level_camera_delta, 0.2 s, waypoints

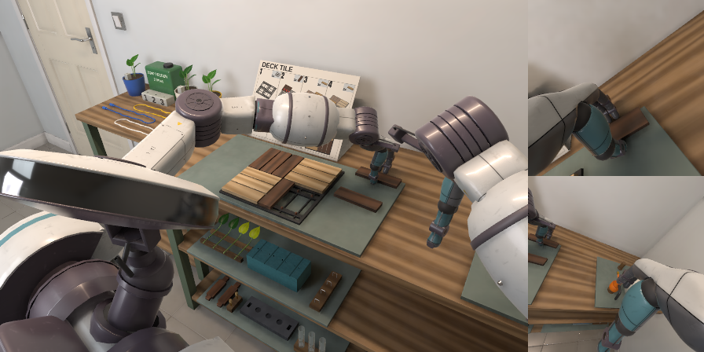R 326 476 503, 0 100 0, 86 0 51, 119, tips 21 -14 152, 30 130 154, 6 130 155. L 331 720 1006, 0 100 1, -62 1 -79, 50, tips 21 -23 153, 30 -93 155, 6 -93 154. Base. Camera 753, -3 57 82, 100 6 0

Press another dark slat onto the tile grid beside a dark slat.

R500500500t500500500i500500500m500500500 L500503500500500500498t500498500i500502500m500502500 B500500500
